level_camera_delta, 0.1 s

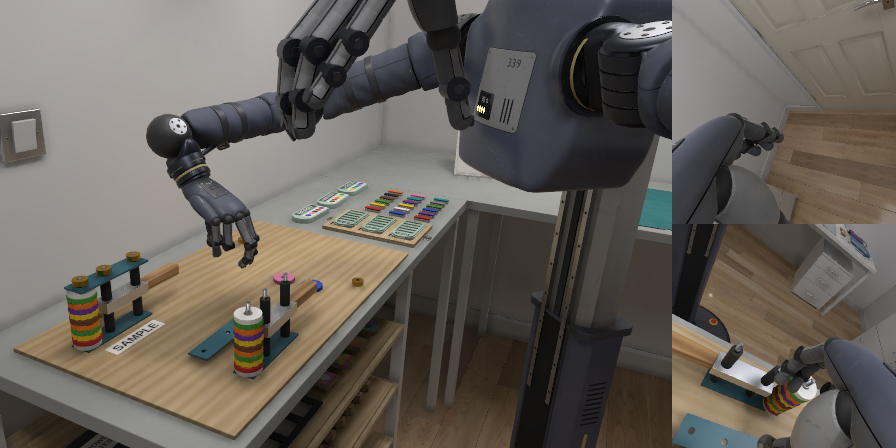R -163 394 897, 5 100 2, 84 -3 -54, 50, tips 15 14 124, 24 79 125, 6 80 125, -10 41 66, -21 39 59. L 33 61 379, 0 100 0, 96 0 29, 96, tips 15 12 123, 21 -106 124, 4 -106 125, -13 -107 122, -28 -104 102. Camera 1423, 1 35 94, 100 -4 0

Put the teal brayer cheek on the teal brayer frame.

R491524499497490503501t500500500i500500500m500500500r500500500l500500500 L500500500
